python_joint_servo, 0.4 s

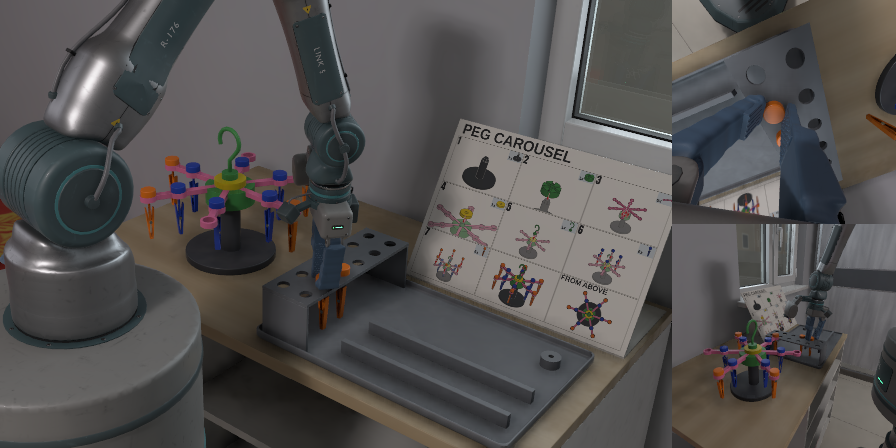R joints 23 35 126 24 17 4, 448 -143 108, 9 9 -99, 76 63 13, 24. Torso joints 243. Base. Camera -744 -704 835, 82 37 -44, 43 -90 3
arm.servo_j([0.398, 0.617, 2.196, 0.424, 0.300, 0.075])
arm.gripper.move(0.024)
torso.move(0.243)
base.move(0.000, 0.000, 0.000)

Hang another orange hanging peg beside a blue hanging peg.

arm.servo_j([0.400, 0.557, 2.203, 0.375, 0.348, 0.126])
arm.gripper.move(0.023)
